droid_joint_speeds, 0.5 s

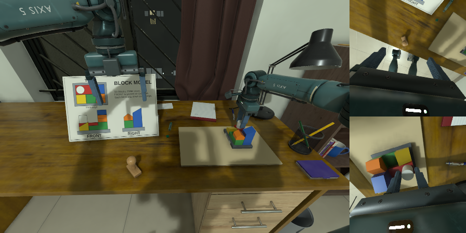R joints 101 52 -111 62 -78 83 -67, 552 -437 829, 0 0 -100, 97 -24 0, 36. L joints 121 14 -100 71 -61 98 -124, 493 49 1036, 0 0 -100, 0 -100 0, 110. Torso joints 262. Base. Camera 116 -20 1209, 81 -18 -56, -22 -98 0

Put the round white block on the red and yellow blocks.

[0.31, 0.12, 0.08, 0.26, -0.02, 0.33, 0.15, 0.67, 0.00, 0.00, 0.00, 0.00, 0.00, 0.00, 0.00, 0.00, 0.000, 0.000, 0.000, 0.000]
